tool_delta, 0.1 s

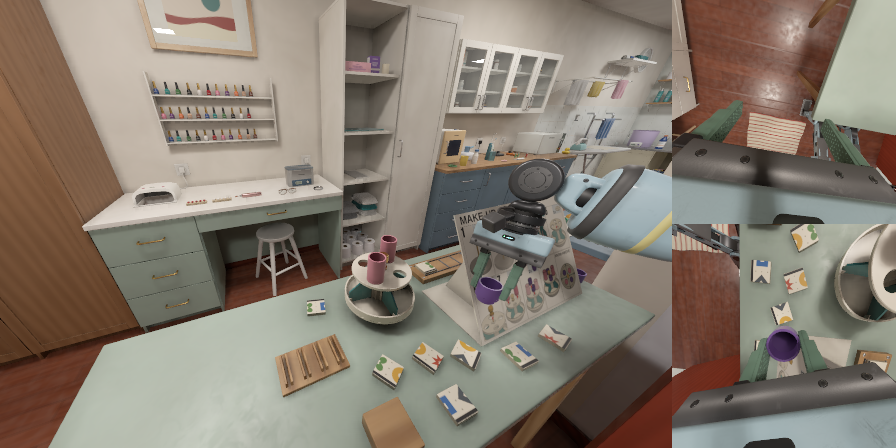R 303 305 342, -18 97 -17, -65 1 76, 40. L -477 304 -53, -1 100 1, 93 0 37, 110. Base. Camera 474, 0 44 90, 100 0 0

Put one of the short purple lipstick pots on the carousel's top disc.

R537545505493501524497 L500500500 B500500500
